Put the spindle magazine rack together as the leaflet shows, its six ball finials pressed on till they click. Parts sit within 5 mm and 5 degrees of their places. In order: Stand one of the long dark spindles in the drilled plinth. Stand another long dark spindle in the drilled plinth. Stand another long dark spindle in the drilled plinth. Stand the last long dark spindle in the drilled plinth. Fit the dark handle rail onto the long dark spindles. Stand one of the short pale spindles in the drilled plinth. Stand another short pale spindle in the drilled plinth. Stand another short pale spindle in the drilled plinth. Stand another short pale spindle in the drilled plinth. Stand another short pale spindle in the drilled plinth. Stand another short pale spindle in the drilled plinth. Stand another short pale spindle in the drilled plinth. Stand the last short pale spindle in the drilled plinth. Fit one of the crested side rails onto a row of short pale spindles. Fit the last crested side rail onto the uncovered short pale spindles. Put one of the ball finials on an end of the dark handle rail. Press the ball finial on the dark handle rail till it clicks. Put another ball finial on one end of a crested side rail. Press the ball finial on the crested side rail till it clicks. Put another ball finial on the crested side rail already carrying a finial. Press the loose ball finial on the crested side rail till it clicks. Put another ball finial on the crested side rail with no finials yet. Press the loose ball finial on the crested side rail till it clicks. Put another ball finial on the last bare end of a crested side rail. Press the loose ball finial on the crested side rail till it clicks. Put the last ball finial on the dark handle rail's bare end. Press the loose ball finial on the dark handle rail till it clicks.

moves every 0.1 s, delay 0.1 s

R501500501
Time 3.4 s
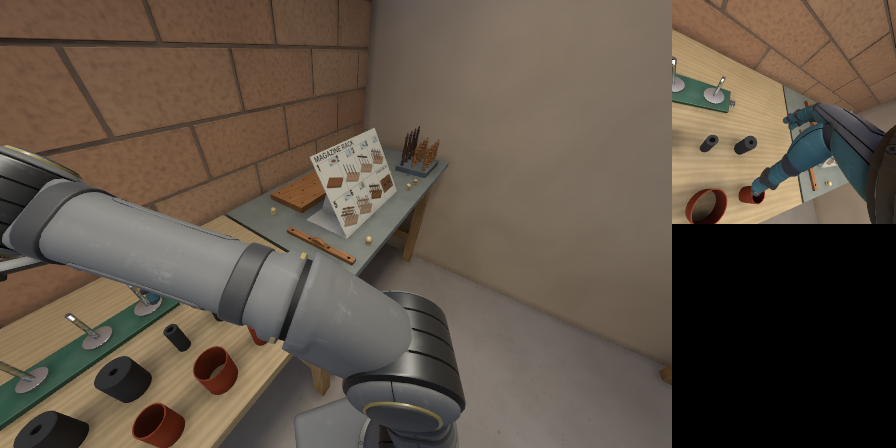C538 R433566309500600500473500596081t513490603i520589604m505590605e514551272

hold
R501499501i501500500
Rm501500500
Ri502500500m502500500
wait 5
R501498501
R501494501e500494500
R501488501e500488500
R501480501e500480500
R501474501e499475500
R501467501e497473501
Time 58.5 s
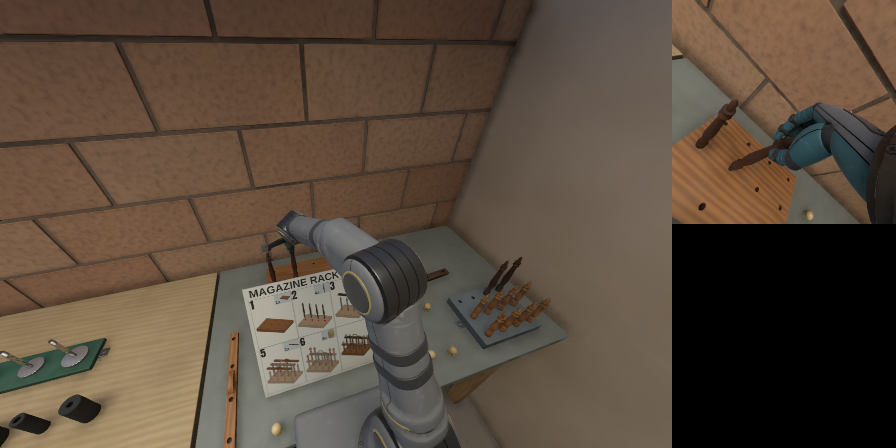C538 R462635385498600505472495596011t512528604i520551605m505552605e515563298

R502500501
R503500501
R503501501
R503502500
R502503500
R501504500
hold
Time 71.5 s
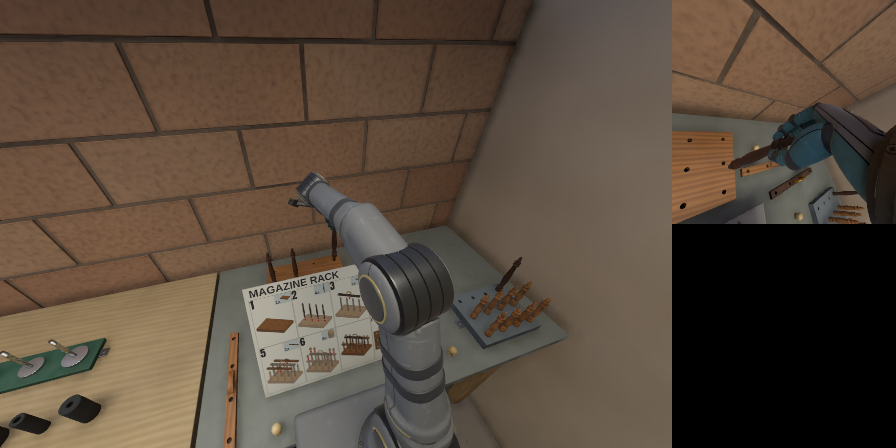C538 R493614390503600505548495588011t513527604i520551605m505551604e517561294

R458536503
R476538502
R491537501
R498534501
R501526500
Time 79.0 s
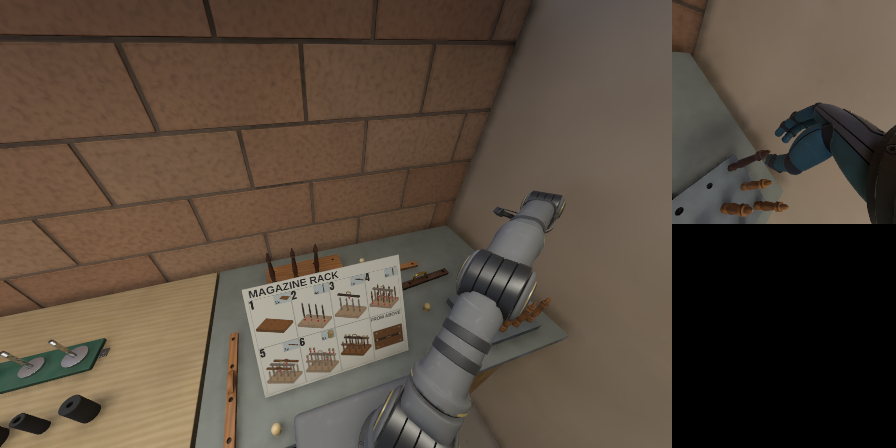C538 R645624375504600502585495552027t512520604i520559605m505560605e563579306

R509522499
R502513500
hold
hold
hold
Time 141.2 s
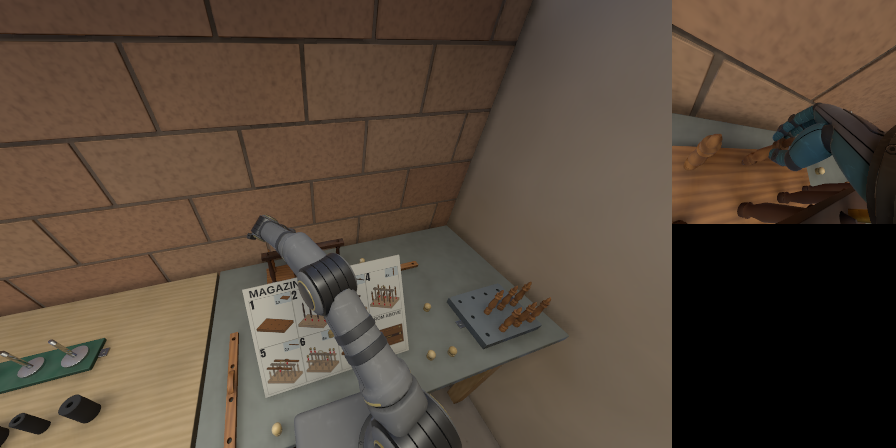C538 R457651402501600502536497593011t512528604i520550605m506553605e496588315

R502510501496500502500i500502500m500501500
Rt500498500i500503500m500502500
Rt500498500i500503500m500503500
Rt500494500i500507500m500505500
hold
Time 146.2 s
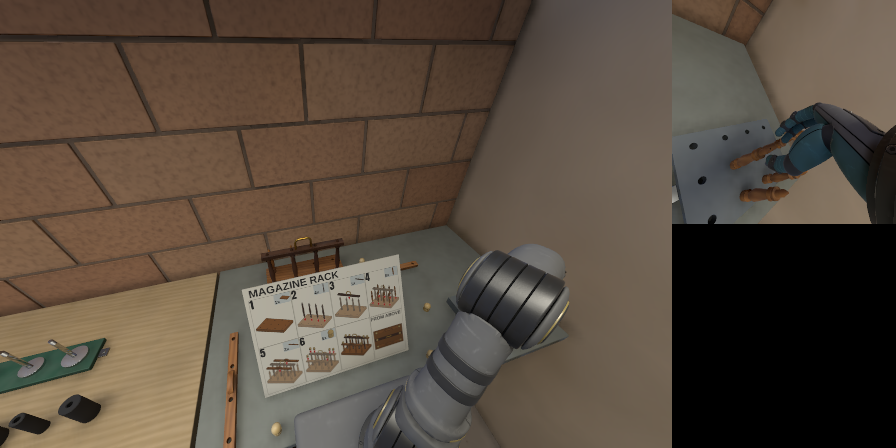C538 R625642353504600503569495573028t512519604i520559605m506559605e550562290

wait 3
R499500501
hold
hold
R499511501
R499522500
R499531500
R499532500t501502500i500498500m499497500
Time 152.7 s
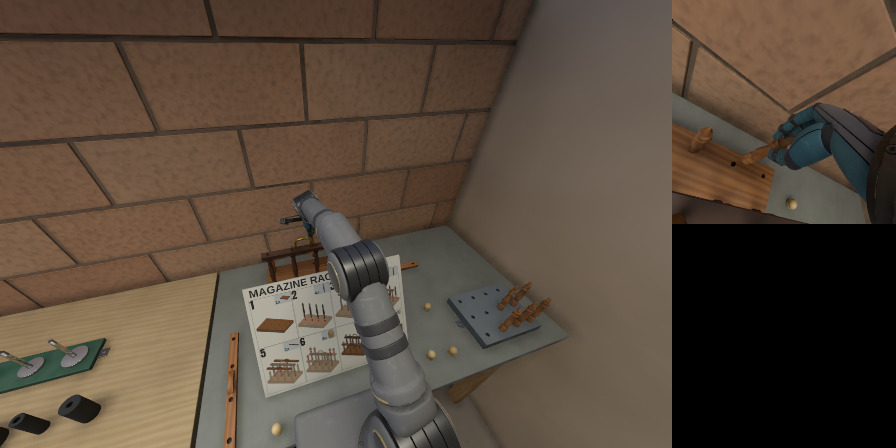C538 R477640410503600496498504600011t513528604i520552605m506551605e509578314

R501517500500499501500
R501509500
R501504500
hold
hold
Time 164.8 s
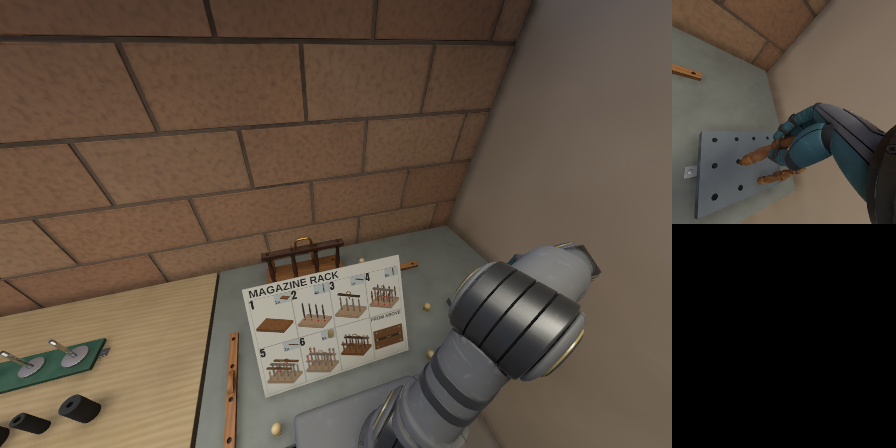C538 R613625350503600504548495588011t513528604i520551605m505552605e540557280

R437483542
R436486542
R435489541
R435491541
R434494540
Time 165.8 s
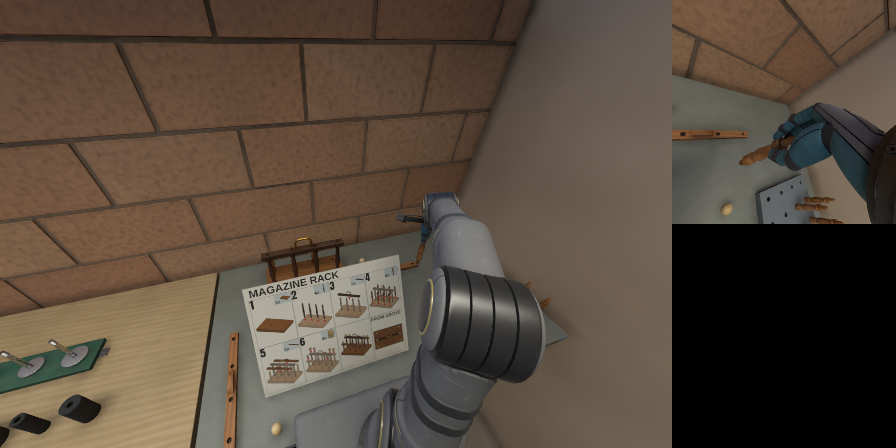C538 R565617381503600504548495588011t513528604i520551605m505552605e532556280

R433502538
R432504537
R432505536
R432507535
R432509534
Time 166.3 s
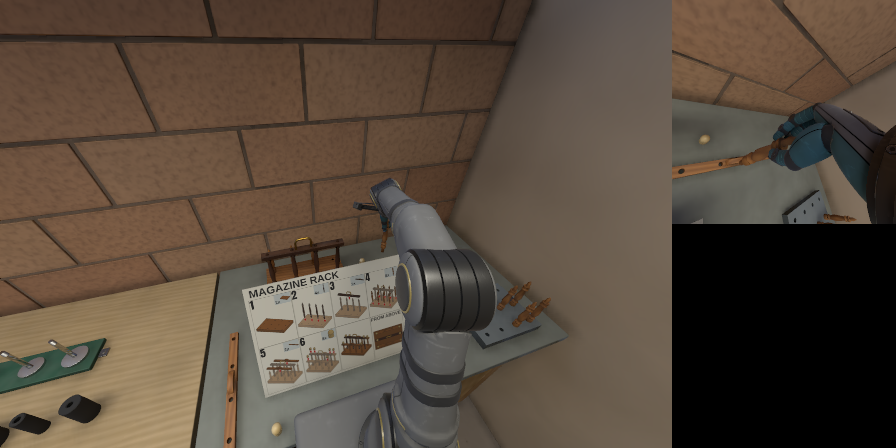C538 R538618395503600504548495588011t513528604i520551605m505552605e529559292

R432512533
R432517530
R433523527e477529537
R437531524
R444537520
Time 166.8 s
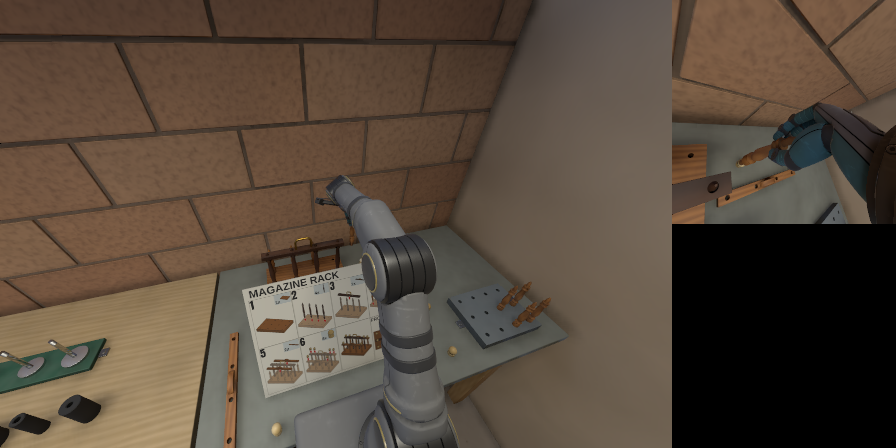C538 R509624409503600504548495588011t513528604i520551605m505552605e519570309

R461540514
R477540507
R491538503
R498535501
R501526500
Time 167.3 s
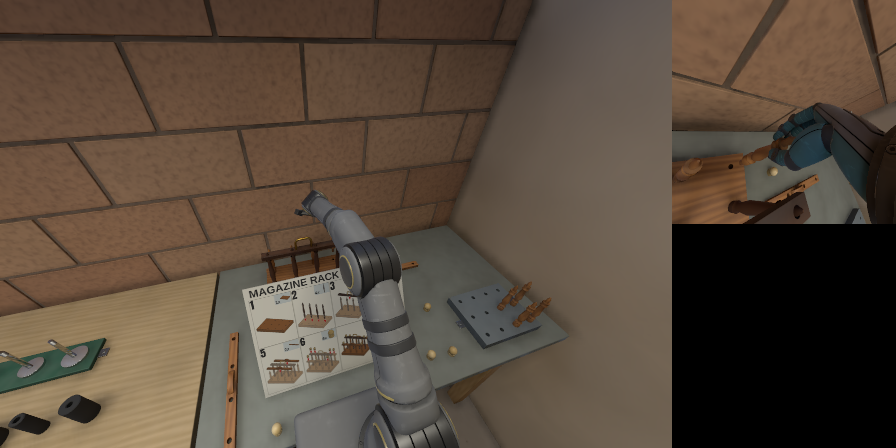C538 R496638413503600504548495587011t513528604i520551605m505552605e514577315

R501518500
R501509500
R501505500
hold
hold
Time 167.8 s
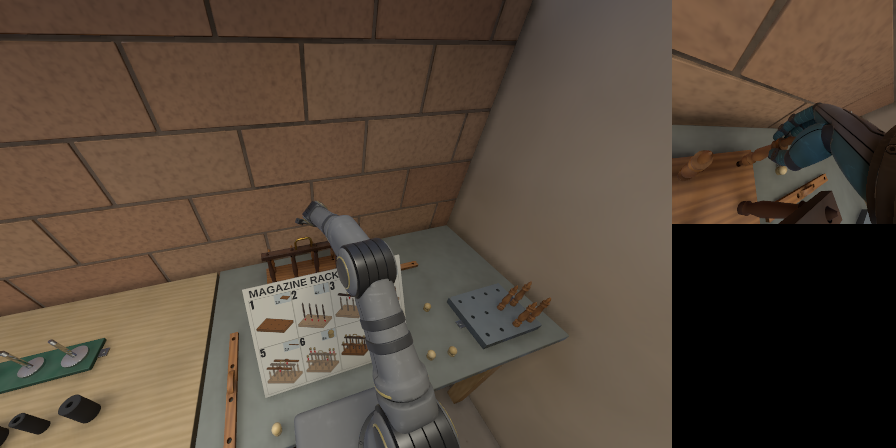C538 R496646413503600505548495588011t513528604i520551605m505552605e513579317

hold
Rt499506499
hold
hold
hold
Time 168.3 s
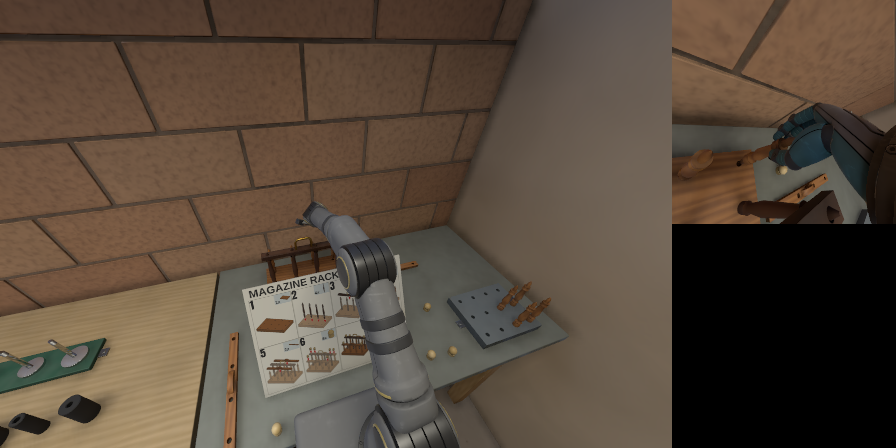C538 R496646413503600505548495588011t512527604i520551605m505552605e513579317

hold
R501499499
R502499499
hold
hold
hold
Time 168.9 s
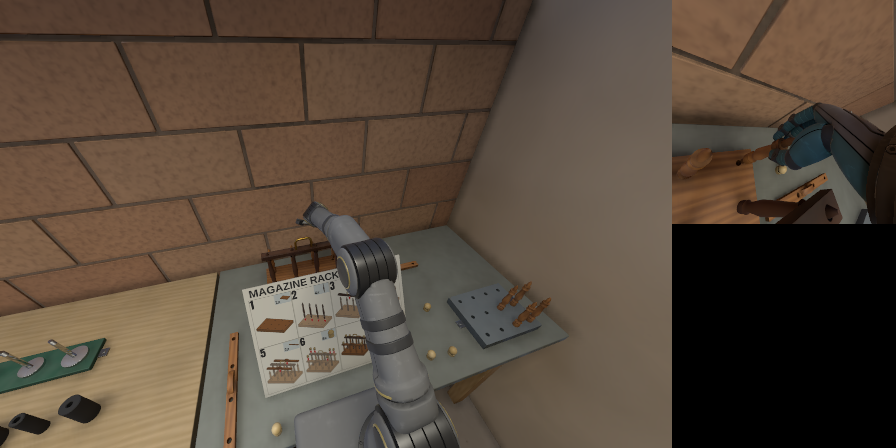C538 R496646413503600505548495588011t512527604i520551605m505552605e513579316

hold
R499501499t501507498
R497502498
R497504498
R498506499
R500508500
R500508500
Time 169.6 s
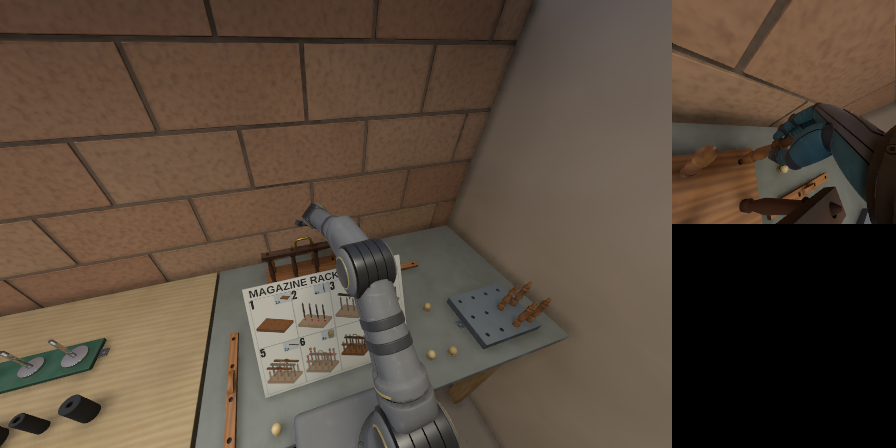C538 R496647413503600505548495588011t512528604i520551605m505552605e512579317

hold
hold
hold
hold
R501505500
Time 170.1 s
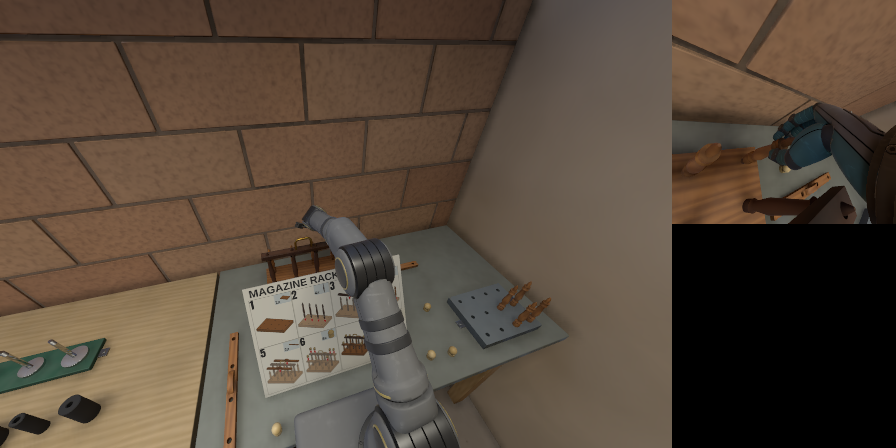C538 R496649413503600505548495588011t512528604i520551605m505552605e512579317

R501510501t501505499i500498500m500497500
R502515502t500502500i500499500m500499500
R502515502t500499500i500501500m500501500
R502511502t500499500
Rt500498500i500502500m500502500
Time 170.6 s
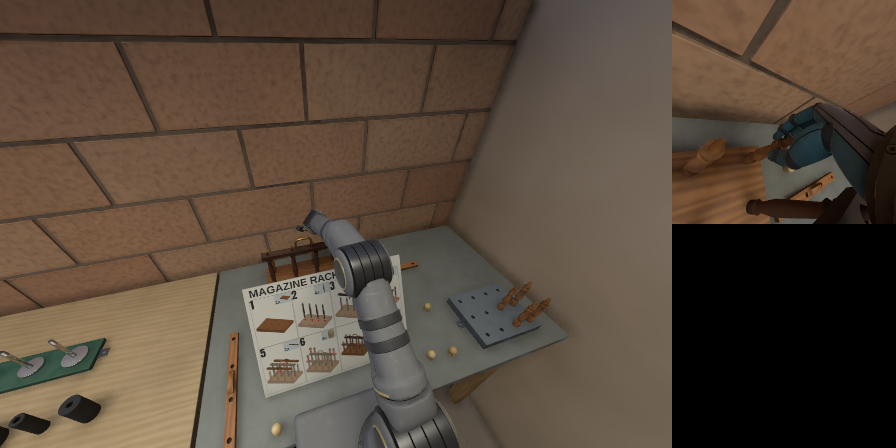C538 R496654413503600505548495588014t512526605i520552605m505553605e511581318

Rt500498500i500503500m500503500
Rt500494500i500506500m500506500
Rt500494500
Ri500504500
hold
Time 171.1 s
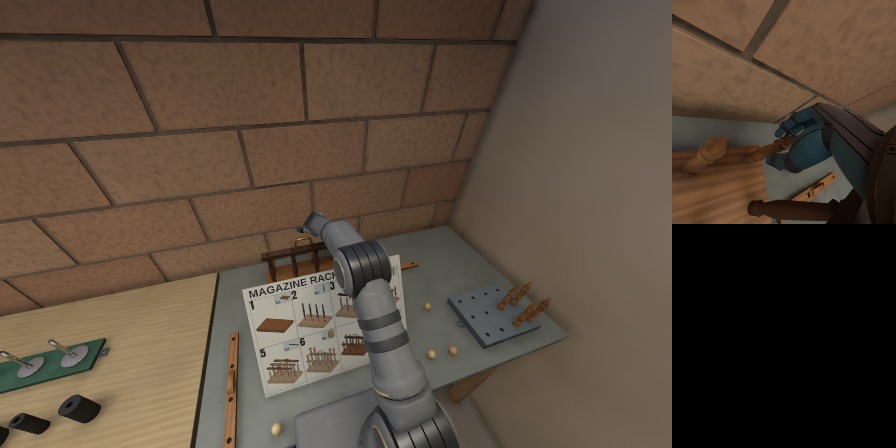C538 R496654413503600505548495588025t512521605i520558605m506559605e511581318

R500494500
R500483500
R500472500
R501464500
R505459498
R515454494500501500500
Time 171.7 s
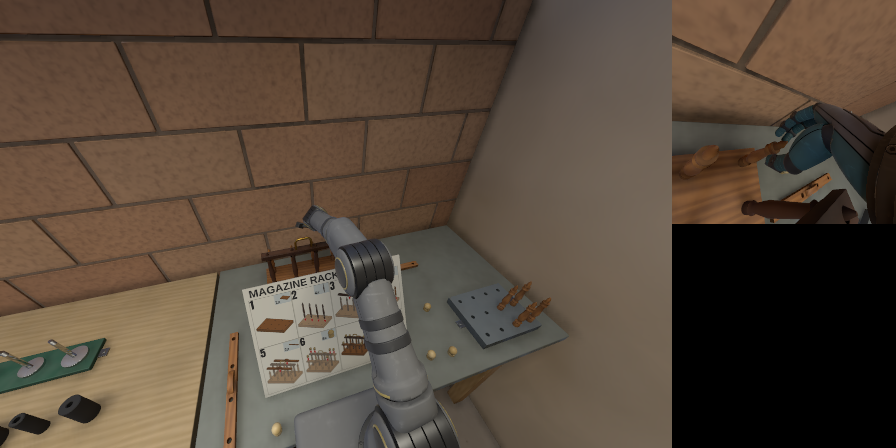C538 R496648413503600505548495588027t512519605i520559605m506559605e512579317

R529453488500503500500
R544458481500504500500
R556467476500505500500
R563475472499506500500
R566482471499506500500
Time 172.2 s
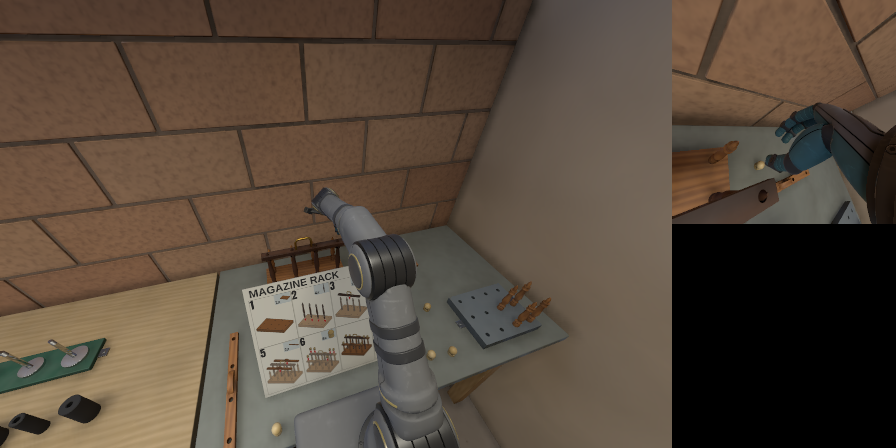C538 R510630407503600505552494585027t512519605i520559605m506559605e520567306

R567486471499506500500
R568489471500506500500
R568491471500506500500
R568492472500507500500
R569494472499507500500
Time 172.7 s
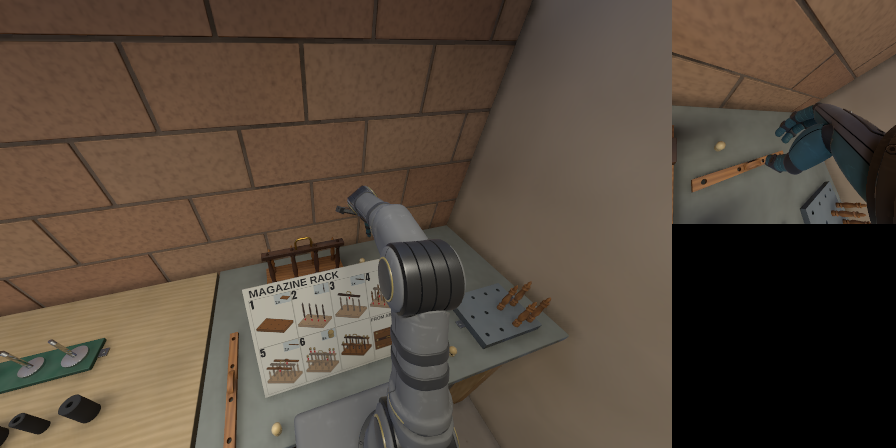C538 R536625396503600505558495581027t512519605i520559605m506559605e528560294

R569495473499506500500
R570496473499506500500
R569496474500506500500
R570497474500506500500
R570498474500505500500
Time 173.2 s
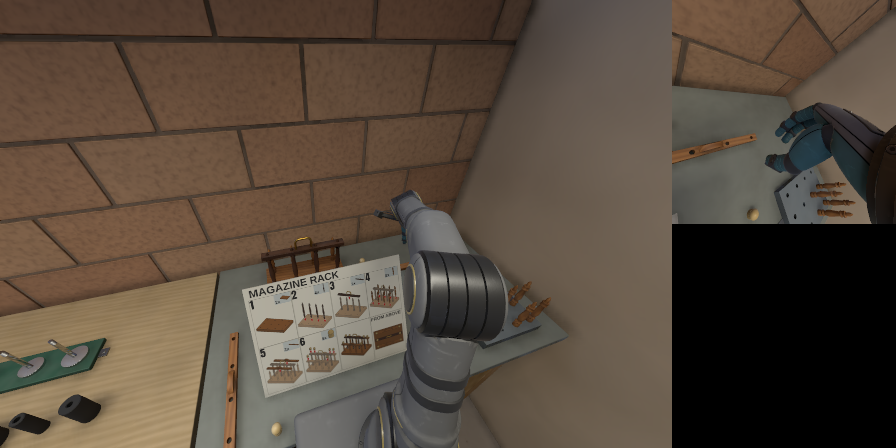C538 R560623386503600504564495576027t512519605i520559605m506559605e531558288

R570499474500504499500
R570500474500504499500
R570501474
R570501475
R570502475500500500500
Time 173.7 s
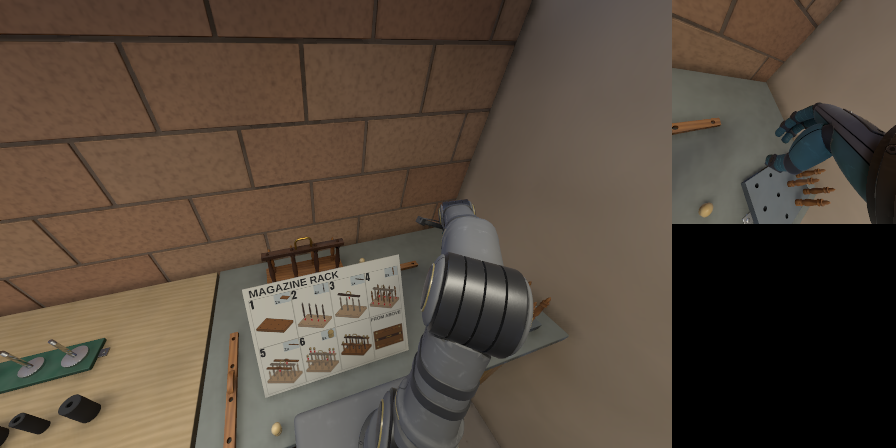C538 R588623376504600504569495572027t512519605i520559605m506559605e536557286

R570504475
R570507474
R569510475
R567515475
R564523476e539515506
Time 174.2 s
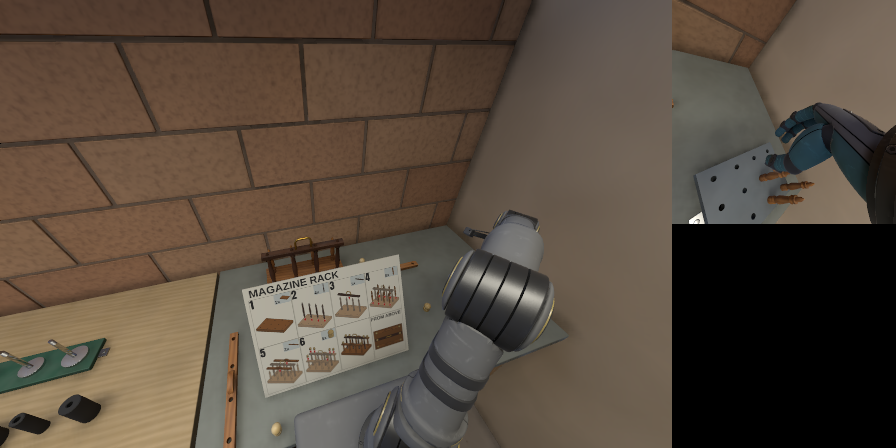C538 R618625364503600504569495572027t512519605i520559605m506559605e547561289

R558532478
R547538482
R530538488
R515532494
R505519498
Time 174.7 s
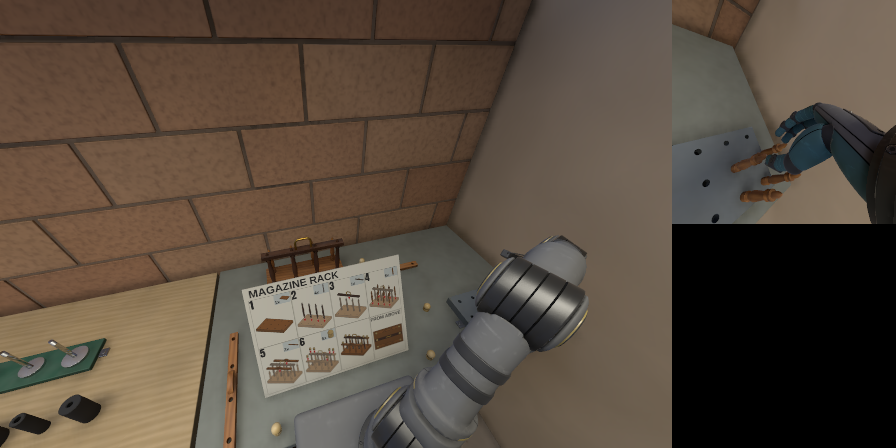C538 R636633357503600504569495573027t512519605i520559605m506559605e558562291

hold
hold
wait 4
R499500501
R498500501
hold
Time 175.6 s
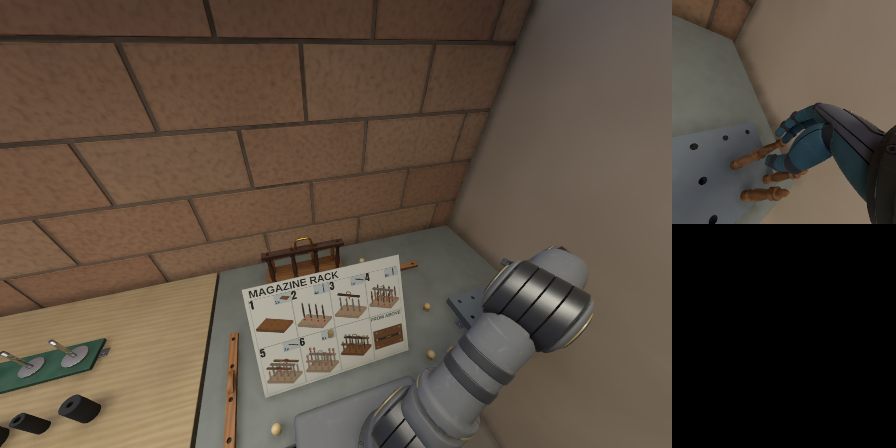C538 R638642357504600504569495572027t512519605i520559605m506559605e561568291

hold
hold
hold
R500511500
R501522500
R501531500
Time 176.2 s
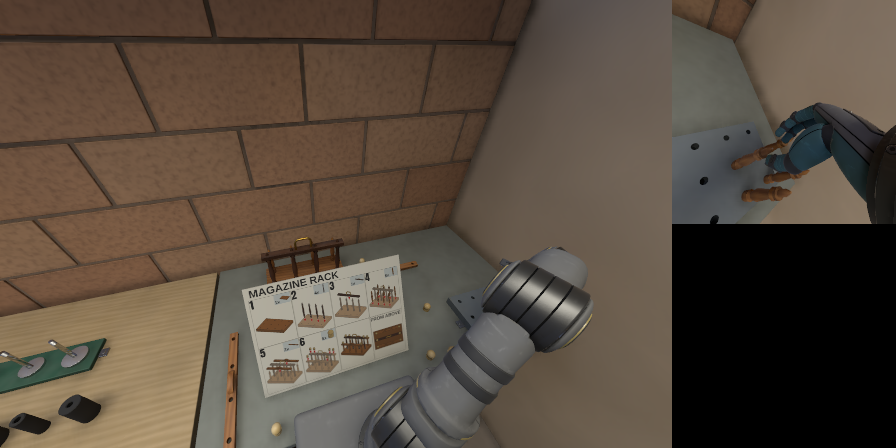C538 R638643357504600504569495572027t512519605i520559605m506559605e561568291

R501532500t501504500i500498500m500497500
R500525500t501503499i499500500m500499500
R499517501t501507499i500498500m500497500
Rt500502500i500497500m500497500
Rt500502500i500499500m500498500
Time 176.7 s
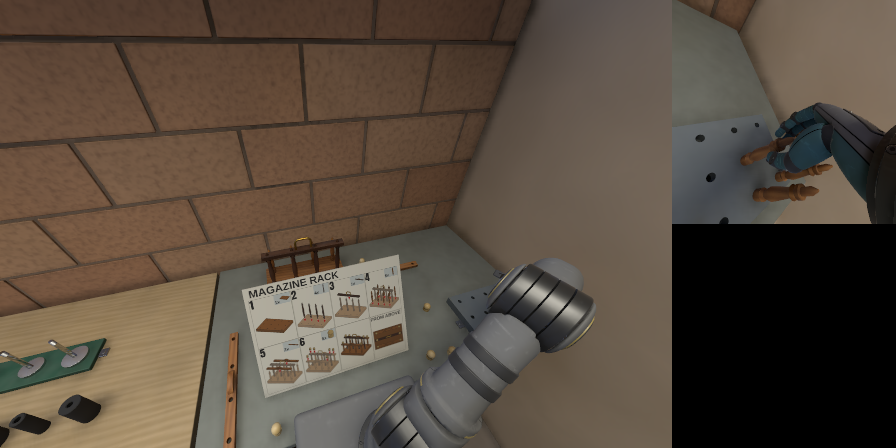C538 R638654357503600504569495572021t513524604i520558605m506557605e565571292

Rt500499500i500499500m500499500
Rt500501500m500499500
Rt500505499i500498500m500497499
Rt500503500i500496500m500495500
Rt500503500
Rt500498500i500496500m500496500
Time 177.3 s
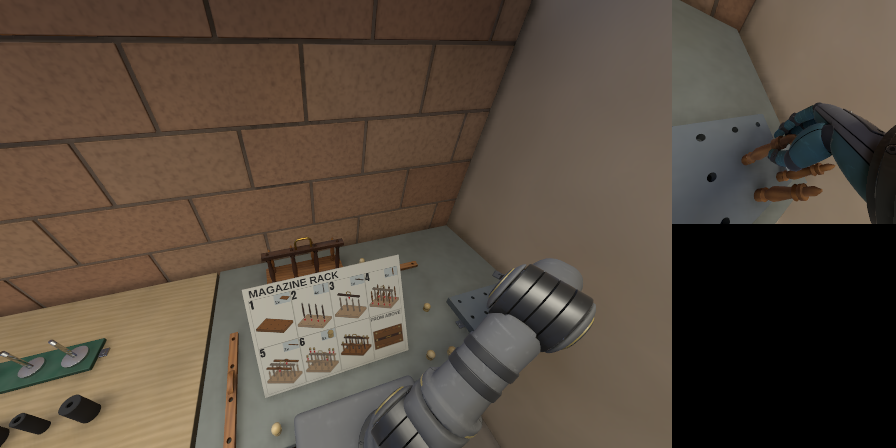C538 R638654357503600504569495572014t513527604i520554605m506552605e565571293

R499500500t499500500i500501500m500500499
Rt500505499i500499500m500499499
Rt501508498i499498499
Rm500497499
Rt500505499i499496499
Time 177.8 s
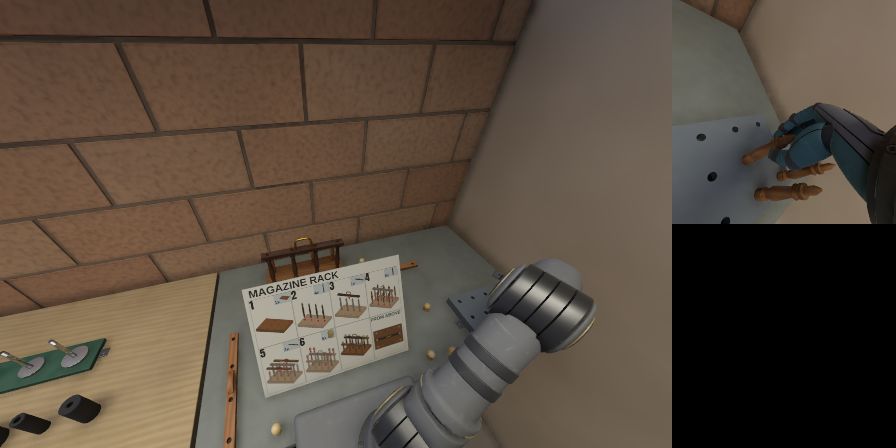C538 R638654356504600504569495572012t513528604i520554605m506551605e565571293

Rm500496499
hold
Rt500506498i500496499
Ri500496499
Rt500507498
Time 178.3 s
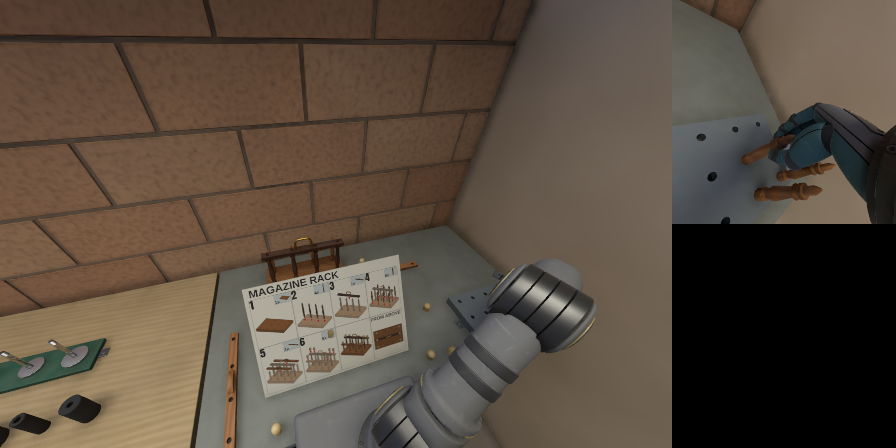C538 R638654357504600504569495572011t513528604i520553605m506550605e565571293

R500493501
R500482500
R500470501
R499463500
R496458502
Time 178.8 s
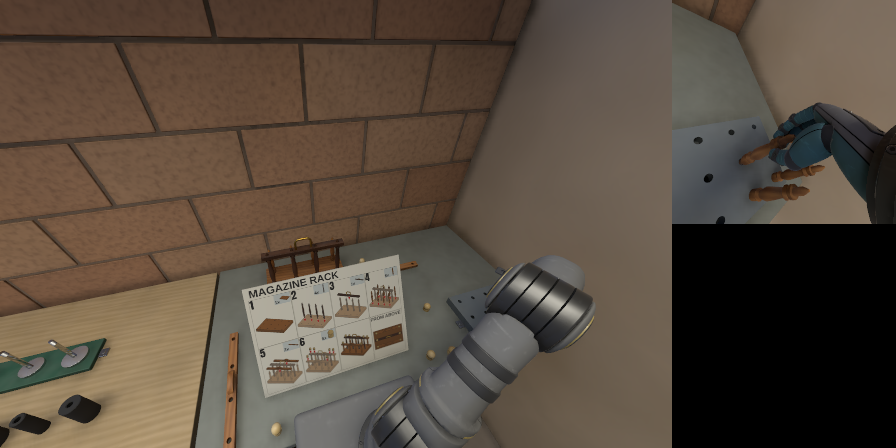C538 R638649356504600504569495572011t512528604i520553605m506550605e564570292

R490456505
R476458510
R458465517
R442475523
R433483527
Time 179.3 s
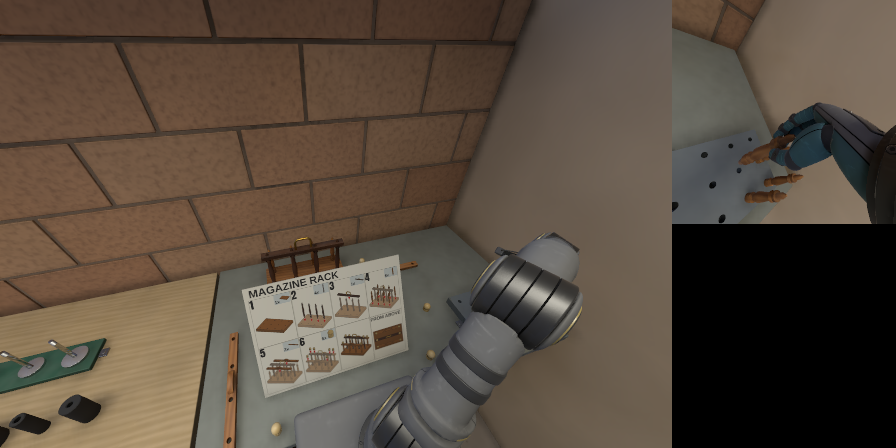C538 R626628361504600504569495573011t512528604i520553605m506550605e551559290

R429490528
R428493529
R428495527
R427496526
R426497523
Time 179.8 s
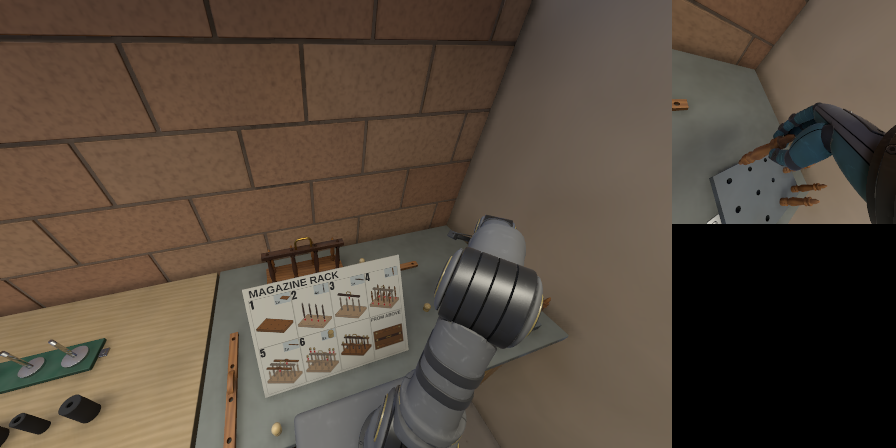C538 R603629371504600504569495572011t512528604i520553605m506550605e541559289

R425497520
R424496516
R424496513t502506499
R423495509
R423495506
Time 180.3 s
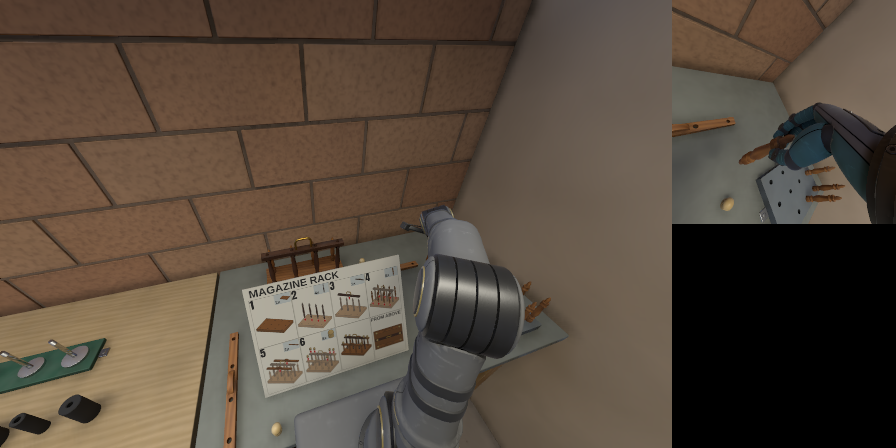C538 R573628378504600504569495572011t513528604i520553605m506550605e533557285

R423494502
R423494499
R424494496
R424494494
R424494493
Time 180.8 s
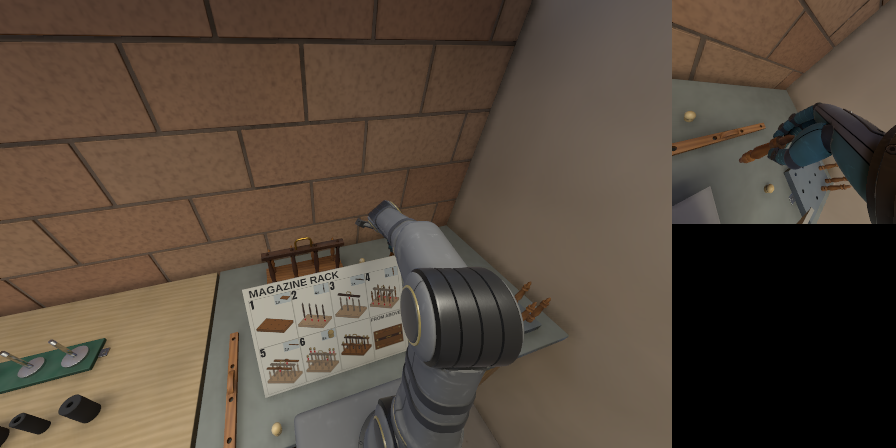C538 R543626378504600504569494572011t513528604i520553605m506549604e529556281

R424495492t500507498
R424496491
R424497490
R424497489
R424498488
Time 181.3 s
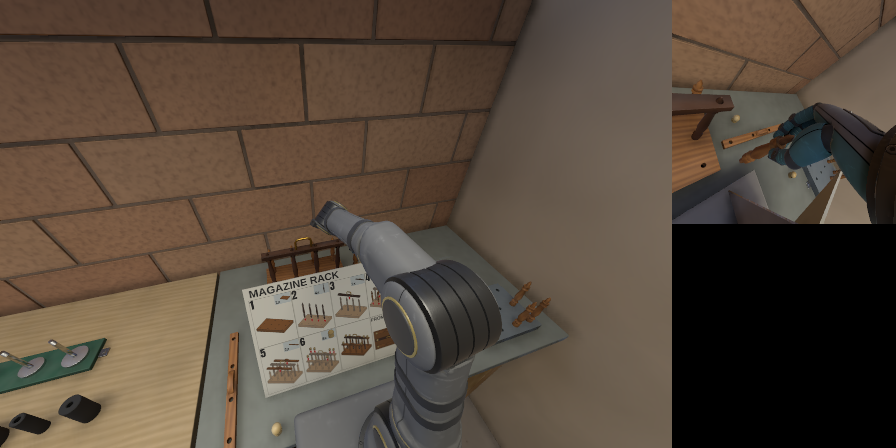C538 R513624375504600504569494572011t513528604i520553605m506549604e524556282

R424499488
R424500487
R424501487
R424503486
R425505486e468519524
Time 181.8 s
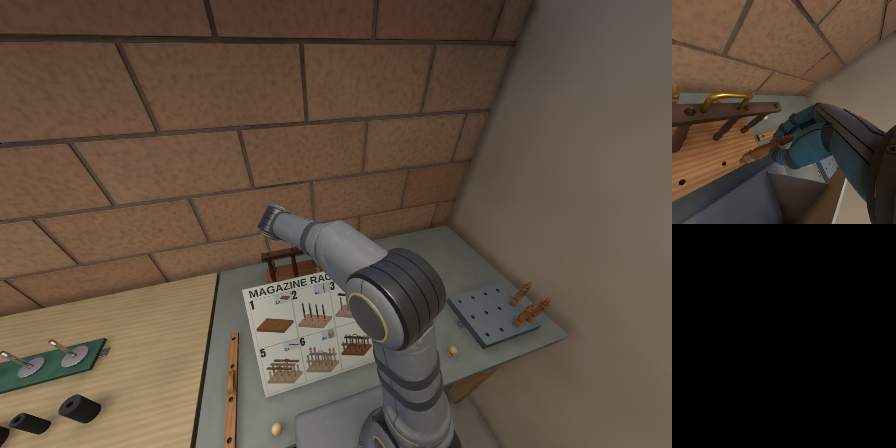C538 R482623370504600504569494572011t513528604i520553605m506549604e516559289

R426509485
R429515486
R435525487
R448533490
R468538494
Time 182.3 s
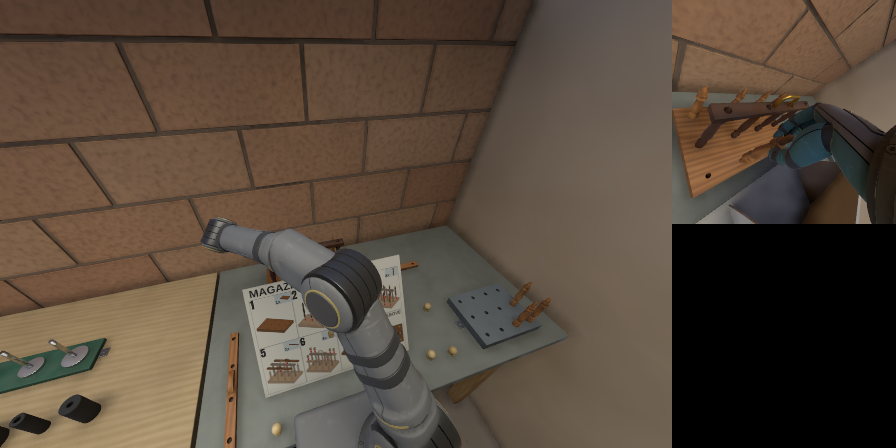C538 R452631364504600504569495572011t513528604i520553605m506549604e499571299

R485538497
R496537499
R500531500
R501522500
R501513501
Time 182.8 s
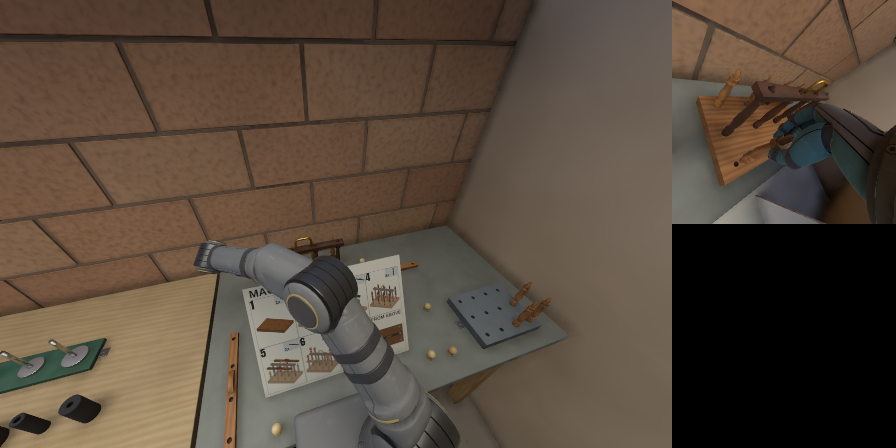C538 R448643363504600504569495572011t513528604i520553605m506549604e494575301

R501506501
R501503501
hold
hold
hold
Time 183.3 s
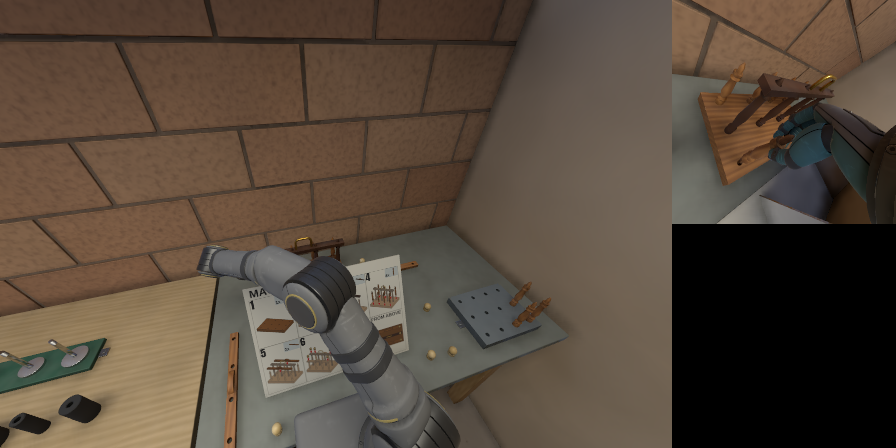C538 R448646363504600504569495572011t513528604i520553605m506549604e494576301

hold
hold
R502499500
R503499500
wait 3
Rt499507498
hold
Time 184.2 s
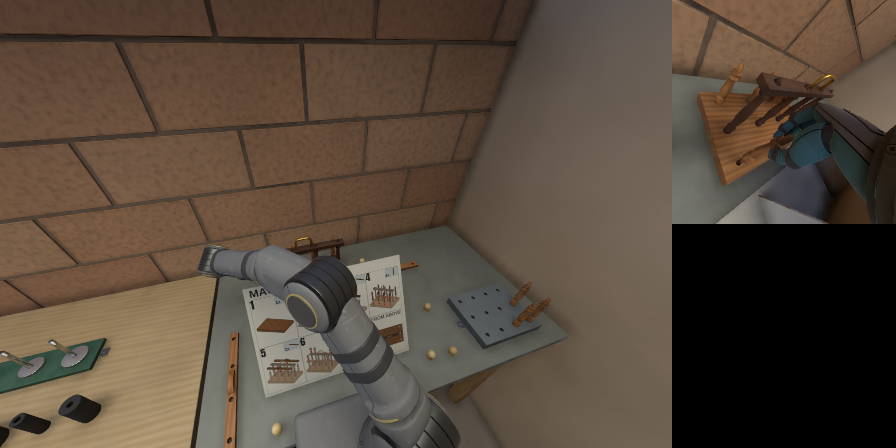C538 R448646363504600504569495572011t513528604i520553605m506549604e494576301

hold
R500501499
R499502499
R499504499
R500506500
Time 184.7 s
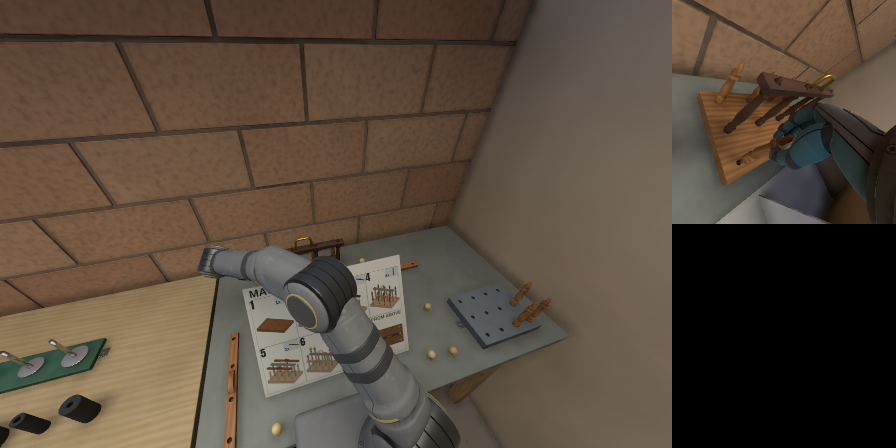C538 R448646363504600504569495572010t512528604i520553605m506549604e494576301

R500507500
R501508500
hold
hold
Rt502507498
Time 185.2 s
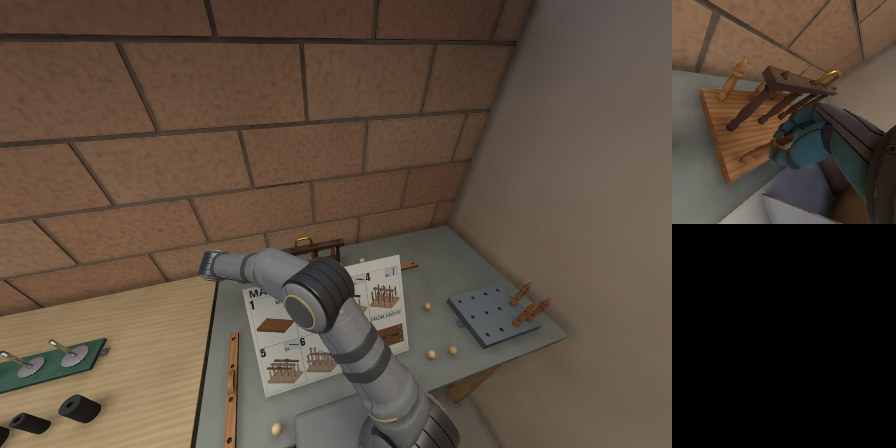C538 R448649362504600504569495572010t512528604i520553605m506549604e493577302

hold
hold
R502505501
R503509501t501505498i499497499m500498499
R504514502t500502500i500499500m500499500
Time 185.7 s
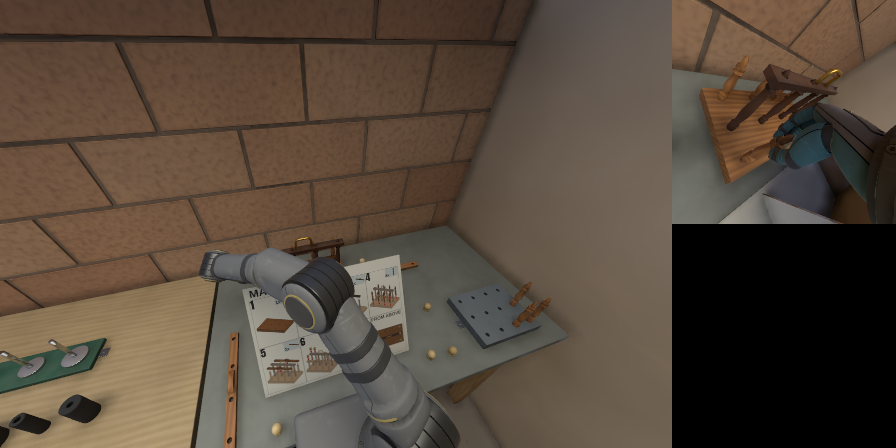C538 R448649362504600504569495572010t513528604i520553605m506549604e493577302

R504514502t500499500i500501500m500501500
Rt500499500i500501500m500502500
Rt500498500i500502500m500502500
Rt500498500i500503500m500503500
Rt500494500i500506500m500507500
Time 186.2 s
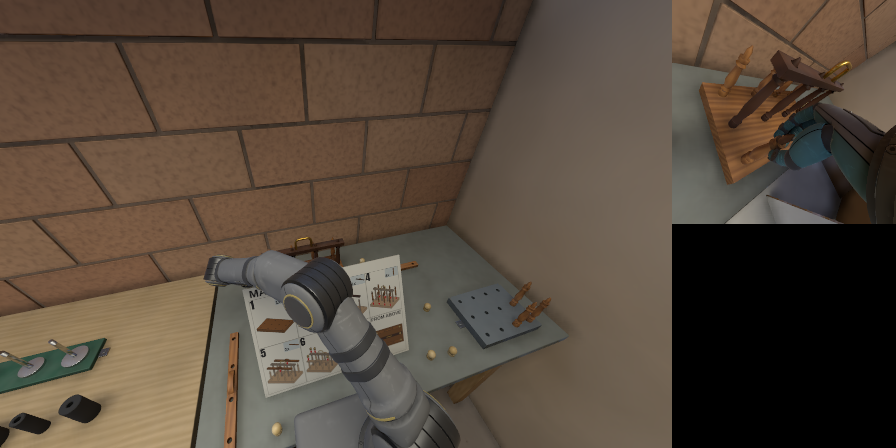C538 R449654363504600504569495572014t512526604i520555605m506551605e493578302

R501500500t500494500i500504500m500507500
Rt500495500
Rm500503501
R501493501
R501482501
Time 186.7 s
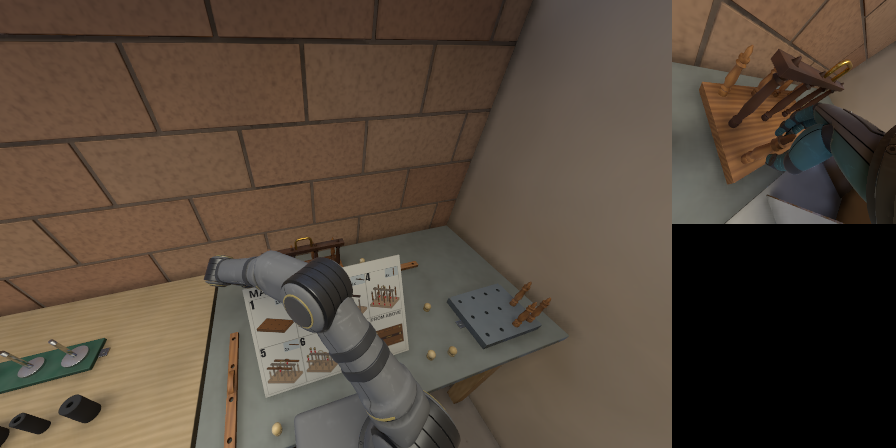C538 R449654363504600504569495572026t512520604i520559605m506559605e493578302

R501471501
R501463500
R509459502
R522456504
R539457507
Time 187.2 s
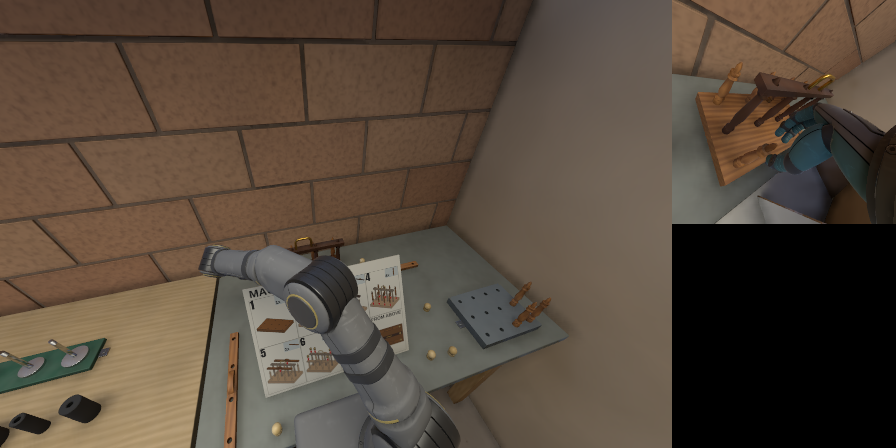C538 R449644363503600504569495572027t512520604i520559605m506559606e495574300

R553462510
R563468512
R569474513
R572479513
R573482513
